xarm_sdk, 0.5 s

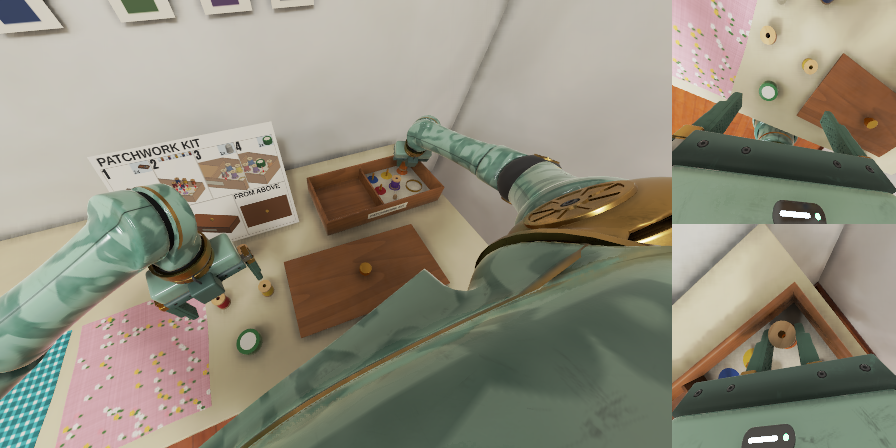R 508 -632 52, 36 -32 -88, -65 -76 1, 30. L 348 39 191, 0 0 -100, 0 -100 0, 110. Base. Head -36 54. Camera 122 -42 591, 47 -34 -81, -59 -81 0
right.set_servo_cartesian([508.3, -632.1, 52.4, 179.5, -28.5, -40.7])
right.set_gripper_position(232)
left.set_servo_cartesian([347.8, 38.9, 191.4, -180.0, 0.0, 0.0])
left.set_gripper_position(850)
base.move(0.0, 0.0, 0.0)
head.move(-35.9, 54.5)

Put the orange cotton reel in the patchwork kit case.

right.set_servo_cartesian([506.6, -630.3, 50.3, 179.5, -35.2, -40.7])
right.set_gripper_position(191)
left.set_servo_cartesian([348.1, 38.4, 191.4, -180.0, 0.0, 0.0])
base.move(0.1, 0.1, 0.0)
